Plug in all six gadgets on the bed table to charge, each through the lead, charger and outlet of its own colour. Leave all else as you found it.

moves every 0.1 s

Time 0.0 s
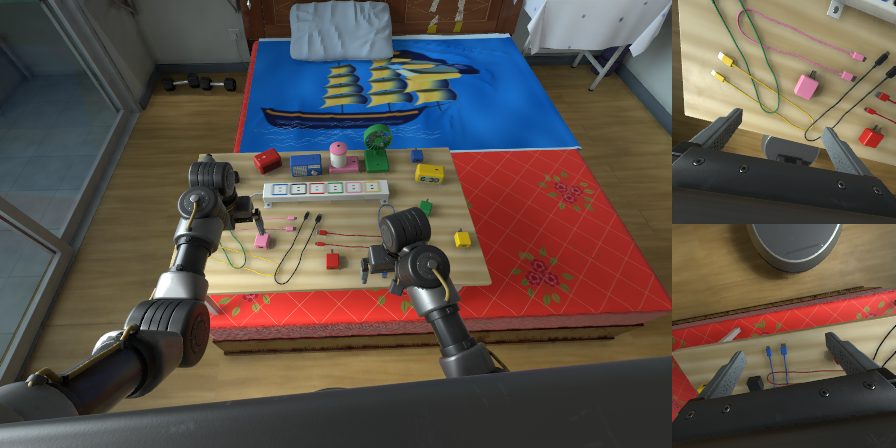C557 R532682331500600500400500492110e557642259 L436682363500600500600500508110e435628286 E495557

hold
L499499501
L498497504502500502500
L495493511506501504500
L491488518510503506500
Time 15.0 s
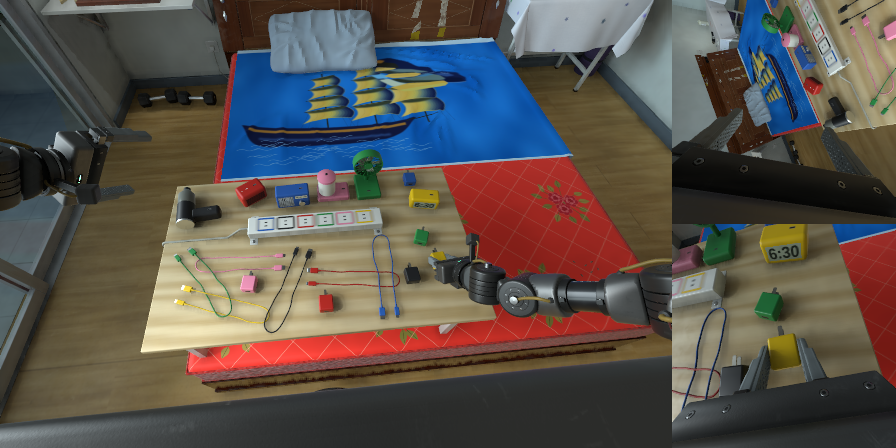C557 R572706356483573566598505519037e623608289 L408612359538562569448576461110e344560262 E495557

R484478508496522519500
R481480508495526522500e499501500
R480482509495528524500
R479484510495528524500
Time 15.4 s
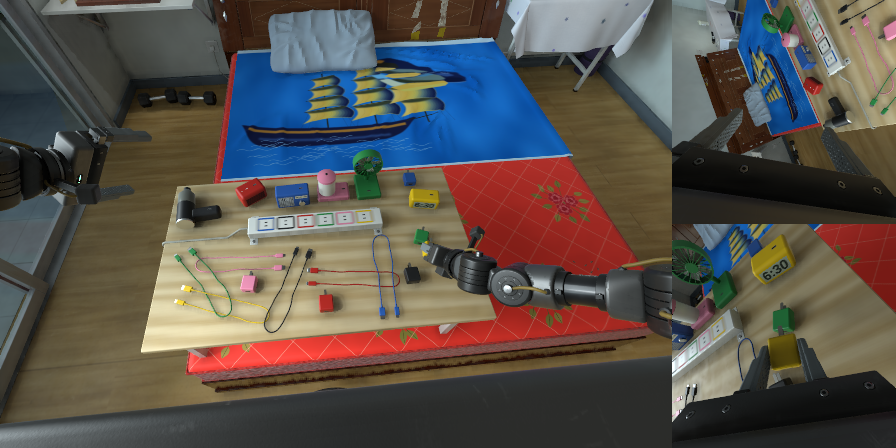C557 R565697360485572568591537481037e623608289 L408612359538562569448576461110e344560262 E495557

R479487509495528524500
R480488510495527524500
R480490509496527524500
R480489511496527525500
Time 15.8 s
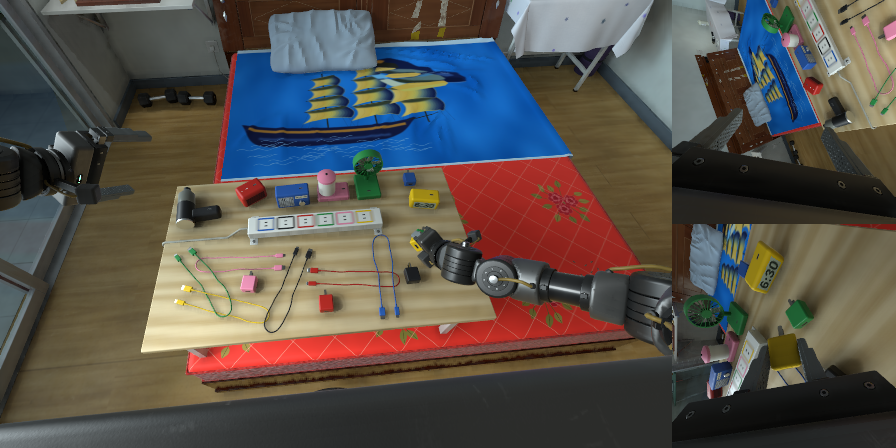C557 R556692364486572569560561448037e619612287 L408612359538562569448576461110e344560262 E495557

R479491510496528525500
R481491510496527524500
R480492509496527524500
R480492510496527525500
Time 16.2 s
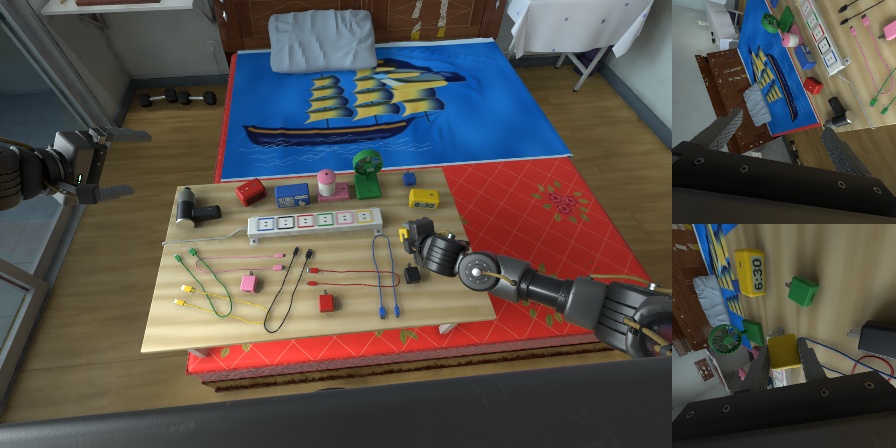C557 R549689368488571569514570430037e612619285 L408612359538562569448576461110e344560262 E495557

R479493511497528526500
R480494511497527525500e476517496
R480494511497527525500
R481494511497527525500
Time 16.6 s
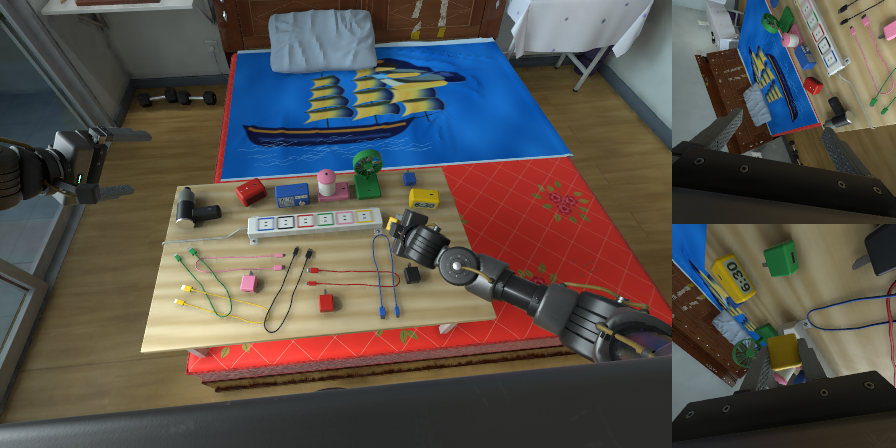C557 R541686373490570571463563432037e603626284 L408612359538562569448576461110e344560262 E495557

R479495511497527525500
R480496511497526525500
R480496512498526525500
R480497512498527525500
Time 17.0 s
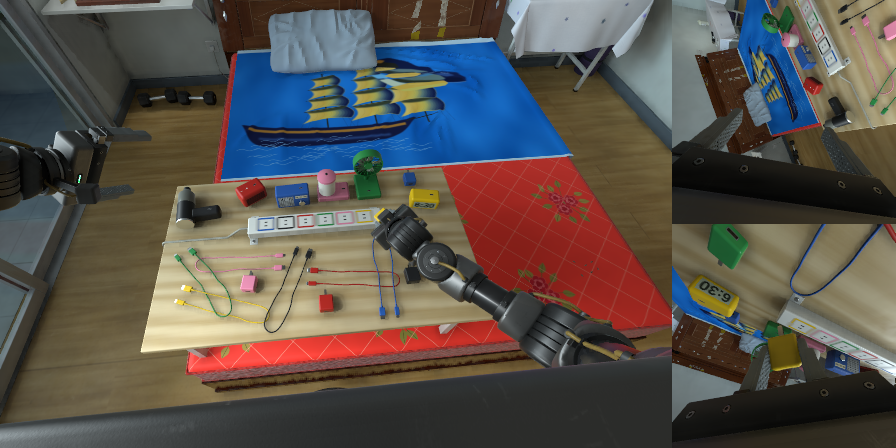C557 R533685378491569572422540452037e589632281 L408612359538562569448576461110e344560262 E495557

R479499513498527526500
R480500514498526525500
R482502513499523522500
R485503512499518518500
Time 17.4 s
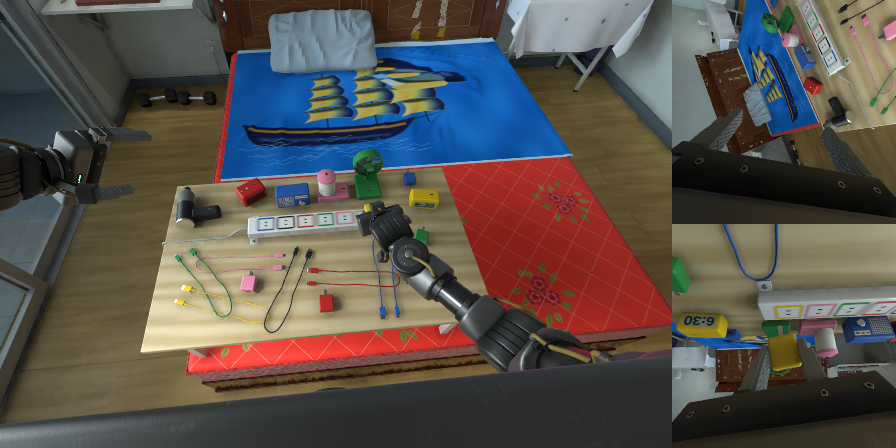C557 R525685383493568573402510482037e573636280 L408612359538562569448576461110e344560262 E495557

R490506510499513513500
R494506509500508508500
R498505505
R499501502500501501500
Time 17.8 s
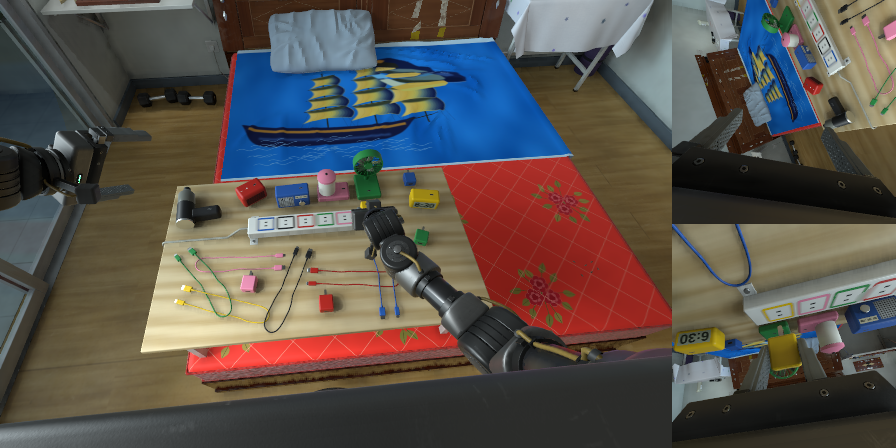C557 R523687386494568573400500491037e565636281 L408612359538562569448576461110e344560262 E495557

hold
R500499500
hold
hold
R500503504
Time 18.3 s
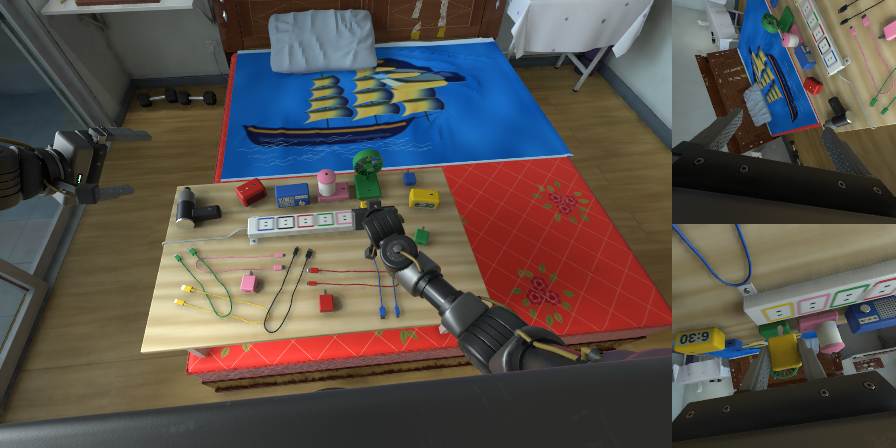C557 R523687386494568573400500491037e565636281 L408612359538562569448576461110e344560262 E495557

R499506507
R498511512
R498514514
R499515512
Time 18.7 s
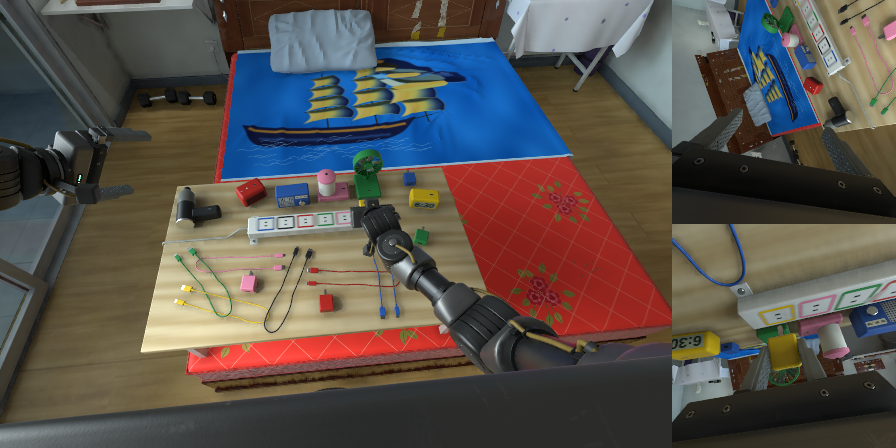C557 R522692391494568573400500491037e562635285 L408612359538562569448576461110e344560262 E495557

R500512509
R500509505
R500506502
R500506500
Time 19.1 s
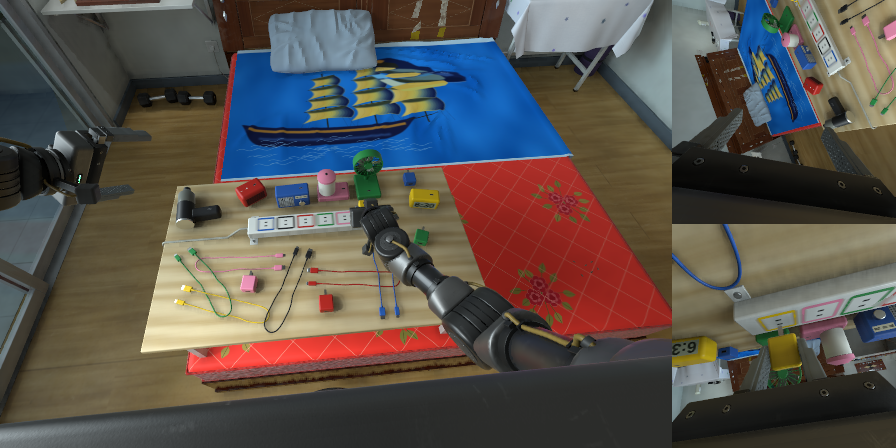C557 R522696393494568573400500491037e559633288 L408612359538562569448576461110e344560262 E495557

R500507500
R500507500
R500507499
R500504499
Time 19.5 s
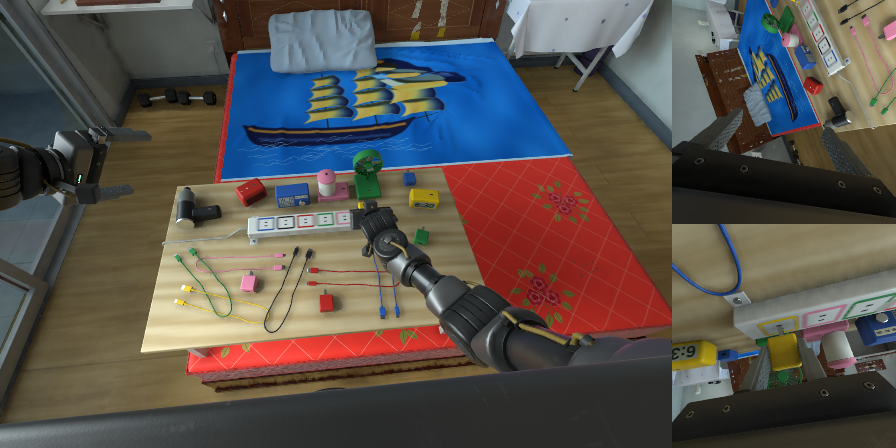C557 R522697394494568574400500491037e558633289 L408611360538562569448576461110e344560262 E495557

hold
hold
hold
R500508499
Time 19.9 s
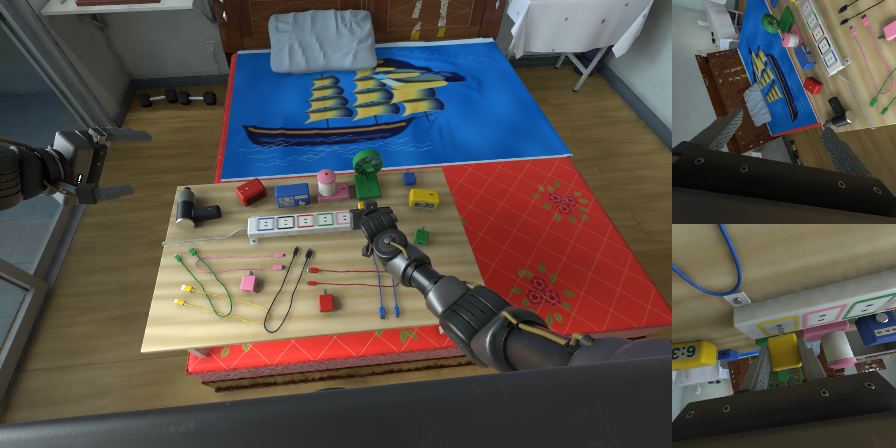C557 R522697393494568573400500491037e558633289 L408612360538562569448576461110e344560262 E495557

R500512499
R500515500
R501519500
R501522500
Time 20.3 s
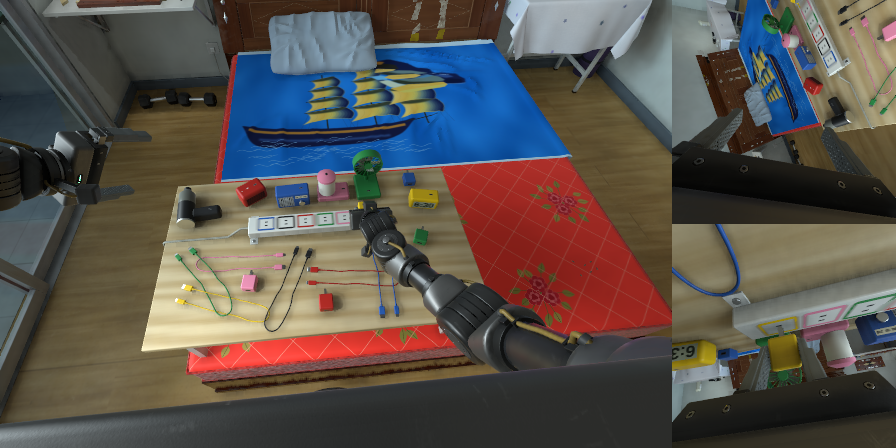C556 R522699395494566575400500492038e557632291 L408611360538561569448576461110e344560264 E495557

R501524499
R501519499
hold
hold
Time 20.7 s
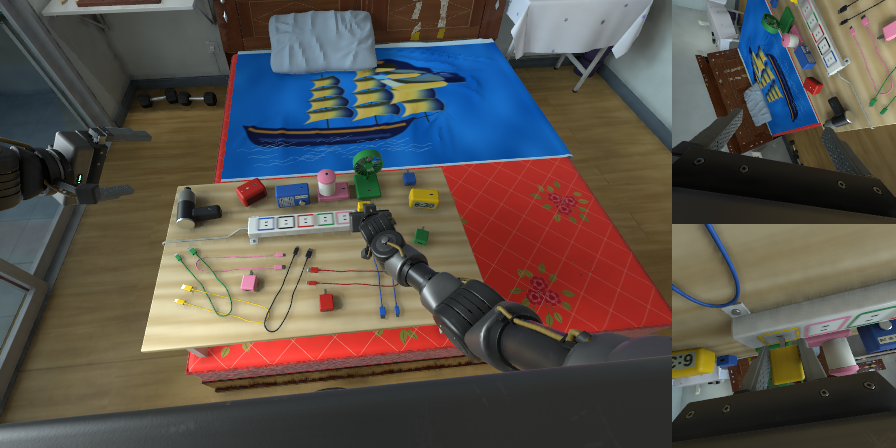C557 R522702395493567574400500491037e556631291 L408611360538562569448576461110e344560263 E495557

hold
hold
R501512500
R500514500
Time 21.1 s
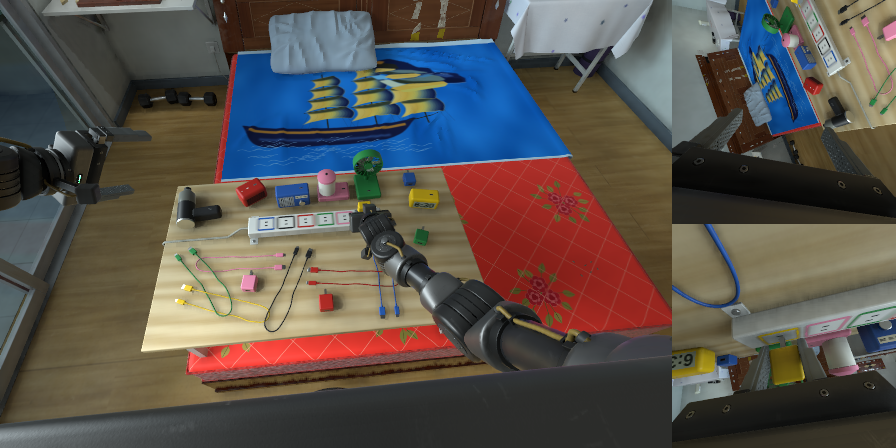C557 R522702395494567574400500491037e555631292 L408611360538561569448576461110e344560263 E495557

R500515500
hold
hold
hold
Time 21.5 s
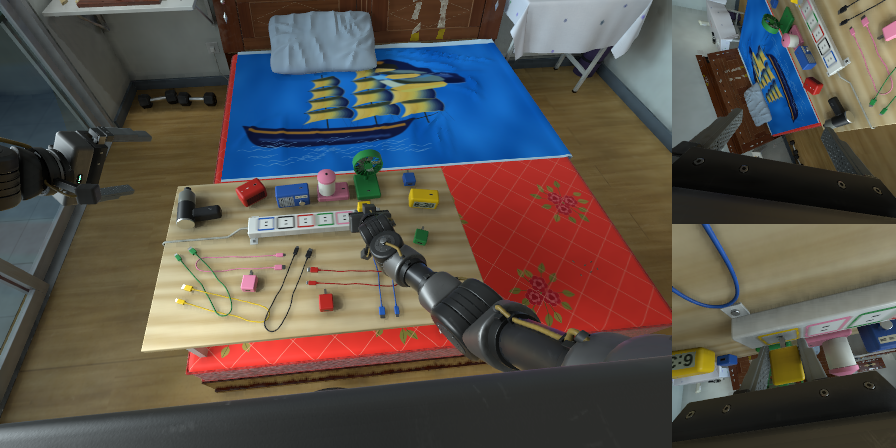C557 R522702395494566575400500492037e555631292 L408611360538562569448576461110e344560263 E495557

hold
R501507499
R500501499497500500510
R500500499497500500504
hold
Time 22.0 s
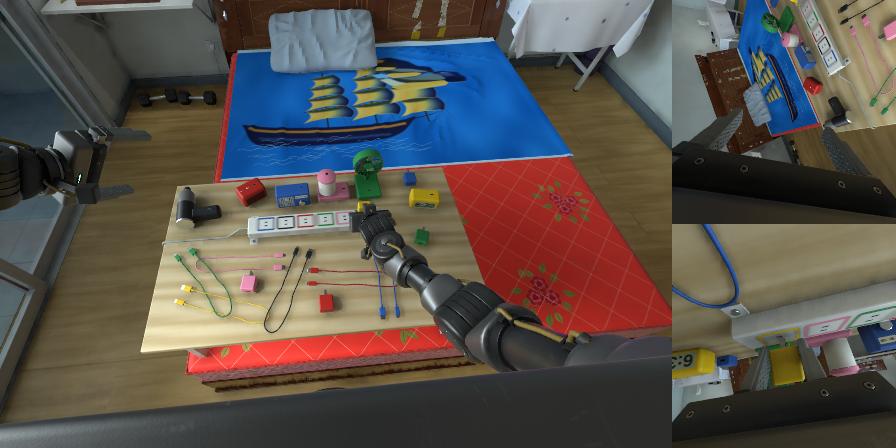C557 R522701393494568573400500492041e556632289 L408612359538562569448576461110e344560262 E495557

R501499499
R500498499
hold
hold
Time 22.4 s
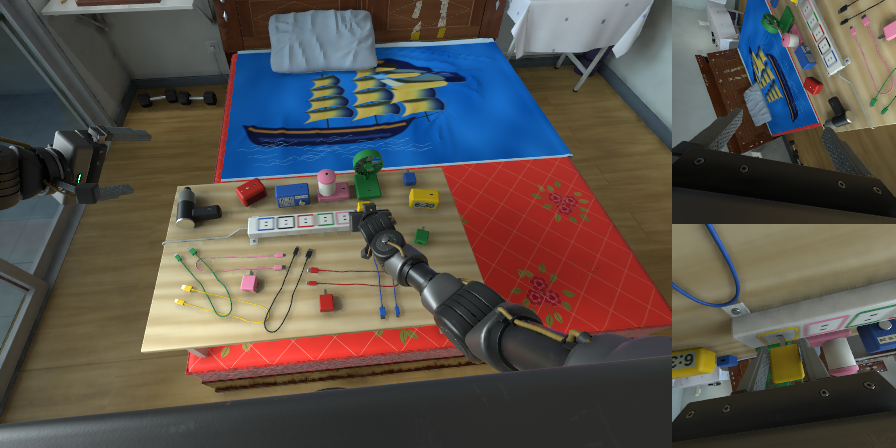C557 R522701394494568573400500492041e556632290 L408611360538562569448576461110e344560262 E495557

R500501501500500500485
R500500500
hold
hold
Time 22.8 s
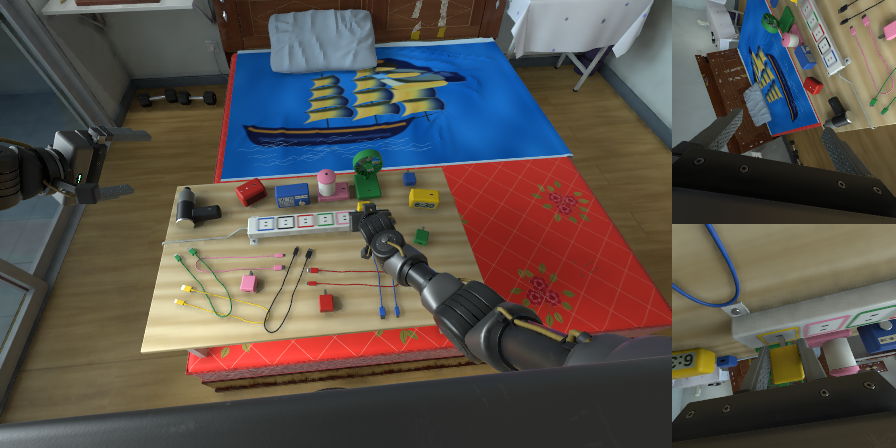C557 R522701394494568573400500492037e556632290 L408611359538562569448576461110e344560262 E495557

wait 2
R500503500
R500507500
R500510499
R500512499
